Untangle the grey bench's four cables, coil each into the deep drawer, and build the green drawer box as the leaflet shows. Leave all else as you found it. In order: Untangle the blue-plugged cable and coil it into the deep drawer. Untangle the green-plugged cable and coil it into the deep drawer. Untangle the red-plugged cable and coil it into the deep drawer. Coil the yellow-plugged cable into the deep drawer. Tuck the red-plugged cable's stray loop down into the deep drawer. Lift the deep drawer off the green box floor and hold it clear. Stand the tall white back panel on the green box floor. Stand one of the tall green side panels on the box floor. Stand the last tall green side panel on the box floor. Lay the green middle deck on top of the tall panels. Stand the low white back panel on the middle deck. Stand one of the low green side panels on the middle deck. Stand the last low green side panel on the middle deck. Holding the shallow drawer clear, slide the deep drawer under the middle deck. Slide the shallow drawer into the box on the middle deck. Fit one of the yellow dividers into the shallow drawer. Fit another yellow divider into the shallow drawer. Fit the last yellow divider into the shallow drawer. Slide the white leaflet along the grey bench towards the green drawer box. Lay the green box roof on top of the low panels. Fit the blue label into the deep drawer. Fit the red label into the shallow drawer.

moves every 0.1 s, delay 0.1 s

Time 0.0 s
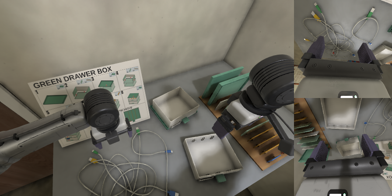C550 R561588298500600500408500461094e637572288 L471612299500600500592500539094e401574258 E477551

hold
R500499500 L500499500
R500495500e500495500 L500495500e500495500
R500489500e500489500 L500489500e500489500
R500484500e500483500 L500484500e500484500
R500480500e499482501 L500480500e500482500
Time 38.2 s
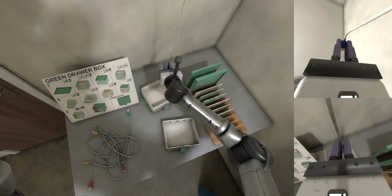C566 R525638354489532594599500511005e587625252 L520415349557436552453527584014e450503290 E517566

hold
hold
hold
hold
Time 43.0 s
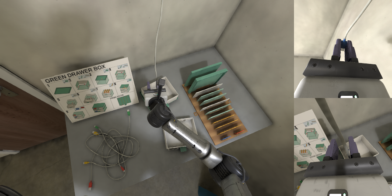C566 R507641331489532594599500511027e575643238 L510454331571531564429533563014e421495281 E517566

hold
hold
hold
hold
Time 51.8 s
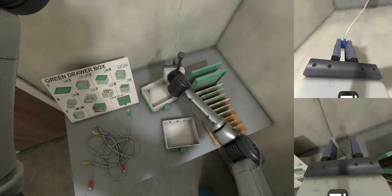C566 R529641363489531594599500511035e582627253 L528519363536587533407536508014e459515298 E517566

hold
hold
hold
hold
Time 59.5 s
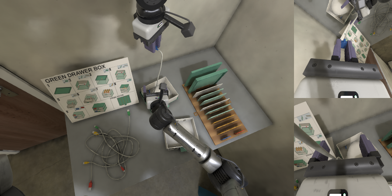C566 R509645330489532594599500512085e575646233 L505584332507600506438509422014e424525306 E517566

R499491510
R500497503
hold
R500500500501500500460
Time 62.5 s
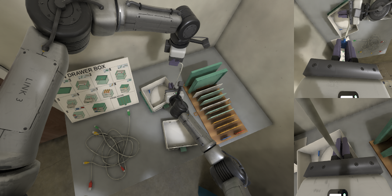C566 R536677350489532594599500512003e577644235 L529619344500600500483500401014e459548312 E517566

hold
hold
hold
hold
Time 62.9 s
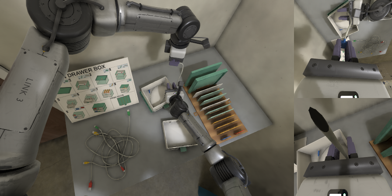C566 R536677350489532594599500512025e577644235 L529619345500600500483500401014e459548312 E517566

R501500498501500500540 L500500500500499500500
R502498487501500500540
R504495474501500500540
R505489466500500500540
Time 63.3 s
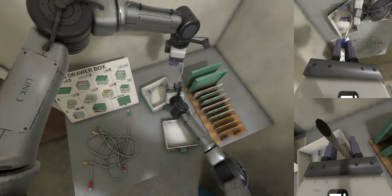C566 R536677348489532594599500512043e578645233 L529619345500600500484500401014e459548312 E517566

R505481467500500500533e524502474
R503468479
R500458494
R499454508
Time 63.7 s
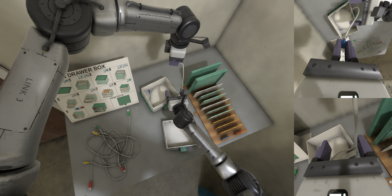C566 R538669334489532594599500512079e589645224 L529619344500600500484500401014e458548312 E517566

R498458515500500500465
R497469518
R497481519
R498491512
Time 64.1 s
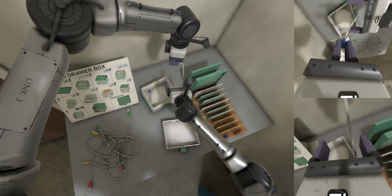C566 R537651340489532594599500512084e593638232 L529619345500600500484500401014e459548312 E517566

hold
hold
R501500500500500500460
R501500501500500500460
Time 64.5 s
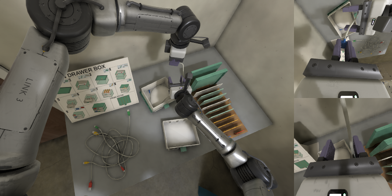C566 R537649343489532594599500512050e593636235 L529619344500600500484500401014e459548312 E517566

R500500500500500500460
hold
R500500500
hold
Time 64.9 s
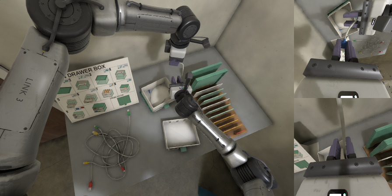C566 R537649343489532594599500512014e593636235 L529619344500600500484500401014e459548312 E517566

hold
hold
hold
hold
R503510506 L503510505500497500500
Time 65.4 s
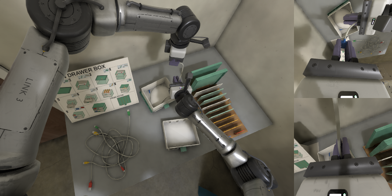C566 R537649343489532594599500512003e593636235 L529619345500600500484500401014e459548312 E517566

R506522512 L506520509500493500500
R508529511 L508528507500492500500e517518499
R507531508 L508530505500492500500
R501530509 L502529507501492500500
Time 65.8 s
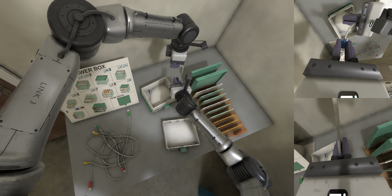C566 R539659347489532594599501512003e590637235 L532628347500600499493499400014e463553312 E517566

R493526514 L494525512501492500500
R485519522 L485518520500492500500
R481514528 L481512525500492500500
R481513527 L482511524500492500500
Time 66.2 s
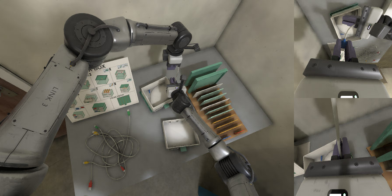C566 R536669355489532594599500512003e581640239 L528638354500600499506499400014e465562312 E517566

R483515521 L484514519500492500500
R487517516 L488516513501492500500
R490516513500500500522 L491514510501492500500
R494509507 L495508506
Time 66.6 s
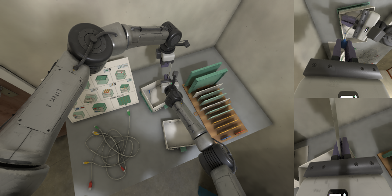C566 R529676364489532594599501512003e566640247 L522644361500600500518500402014e463568313 E517566

L498503502
hold
R501501500
hold
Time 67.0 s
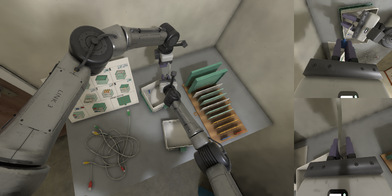C566 R528677365488532594599501512022e561639248 L521645362500600500520500402014e463570313 E517566

R500499499500501500540
R502496490500501500540
R503492479500500500540
R503486467500500500540e529512473
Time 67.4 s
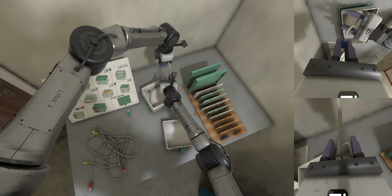C566 R528676362489532594599501511047e563640246 L521645363500600500520500402014e463570313 E517566

R500481460500499500533
R498476458
R497471460 L500501500
R496469461 L499510498
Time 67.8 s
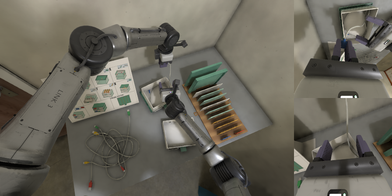C566 R528667345489532594599501512073e577644235 L521645362500600500520500402014e463570313 E517566

R495470461 L498520495
R496470460 L497528492
R496470460 L496531491
R495470461e511503481 L492530489
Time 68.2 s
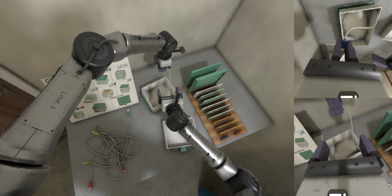C566 R527654327489532594599501512085e587645225 L520655360500600500520500402014e462574313 E517566

R495470462 L487526488e484512503
R496471463 L480519487e476505505
R497473466 L476514485e472497506
R497478474 L474513485500498500500e473498506
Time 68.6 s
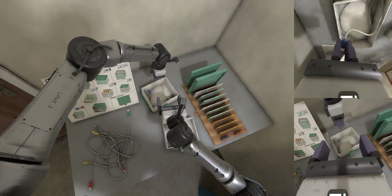C566 R525641310488532594599501512085e592646217 L513665354500600500520500402014e456579314 E517566

R497485482 L475515485499495500500e473506504
R499493491 L483519485499491500500e481510501
R500498498 L490524486500487500500
L495527487500485500500
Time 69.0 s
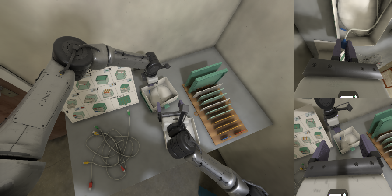C566 R524636303488532594599501512085e593646215 L505673348500600500530500405014e445580316 E517566

L496527489500485500500
L498527492500488500500e499524495
L499527494500490500500
L499527496500492500500
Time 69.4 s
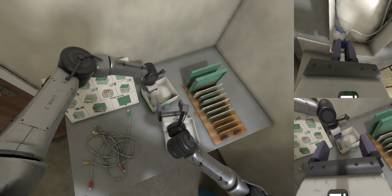C566 R524636303489532594599501512085e593646215 L503685343500600499549500413014e444589314 E517566

L500525498500495500500
L501521499500496500500
L500516499501496500500
L500509500
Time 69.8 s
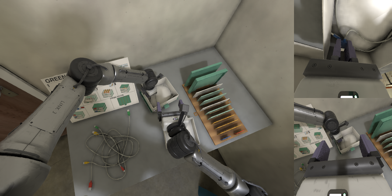C566 R524636303489532594599501512085e593646215 L503695343500600499556500417014e447598312 E517566

L500504500
hold
hold
L499504500499500500510
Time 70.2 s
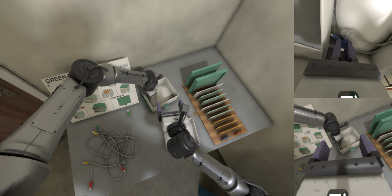C566 R524636303489532594599501512085e593646215 L503696343500600501557501418014e447599311 E517566

hold
hold
hold
hold
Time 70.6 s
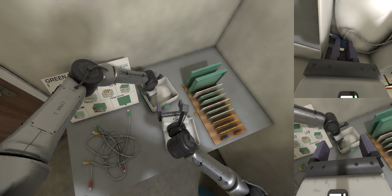C566 R524636303489532594599501512085e593646215 L503696342500600500557500418022e447599311 E517566

hold
L499500503
R500499500 L499490503
L499477502
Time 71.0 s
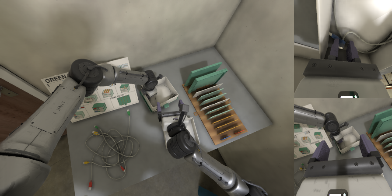C566 R524636303489532594599501512085e593646215 L503695342500600500557500418024e447599311 E517566

L500462501e489469510
L500454500e487462510
L500450500e487464509
L499450500e485464506
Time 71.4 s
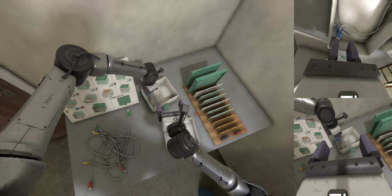C566 R524635303488532594599501512085e593646215 L503678343500600500557500418024e443587315 E517566

L500451500e486467504
L501455500e488471502
L500467500e492477501
L500478500
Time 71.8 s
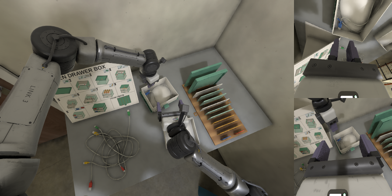C566 R524636303488532594599501512085e593646214 L503658343500600500557500418024e437573317 E517566

L500489499
hold
hold
hold
hold
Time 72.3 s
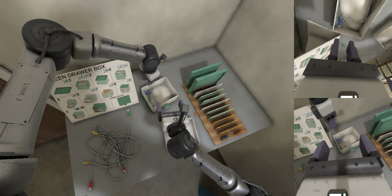C566 R524636303489532594599501512085e593646215 L503654342500600500557500418024e436569317 E517566

L501503500500504500500
L502505499500509500500
L502507497500513500500
L503509497500516500500
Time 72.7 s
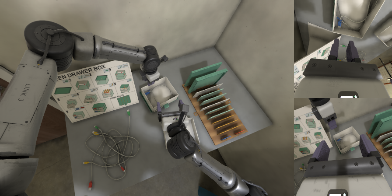C566 R524636303489532594599501512085e593646215 L504655342500600500550500413024e436570317 E517566

L504511497500517500500
L504511497500517500500
L504510497500518500500
L503510497500518500500
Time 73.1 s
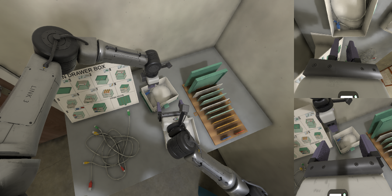C566 R524636303489532594599501512085e593646215 L505660341500600500526500403024e438573317 E517566

L503509496500516500500e506504500
L503508497500514500500e504502499
L503507498500513499500e502503499
L502507498500512499500
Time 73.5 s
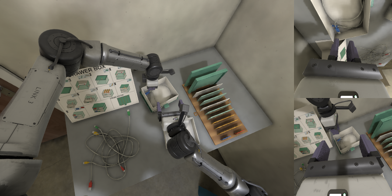C566 R524635303489532594599501512085e593646215 L506664339500600500502500400024e440576317 E517566

L502509497500513500500
R500500500 L504509497500515500500
L504509497500517500500
L504510497501518500500
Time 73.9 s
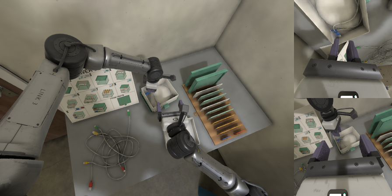C566 R524636303489532594599501512085e593646214 L508668338500600499480499402024e441579316 E517566

L503511496500518500500
L503510496500517500500
L504509497500517500500e507504499
L504510497500518500500
